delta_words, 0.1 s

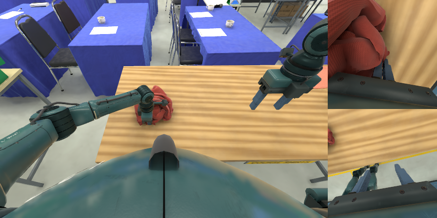R 327 325 269, 2 100 -2, 100 -2 -1, 68. L -77 596 379, 1 100 0, 1 0 -100, 4. Base. Head 0 52. Camera 1413, 0 79 62, 100 0 0

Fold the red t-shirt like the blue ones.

R right 0 L up 6 near 1 tipaway 0 close 4 B500500500 E500500
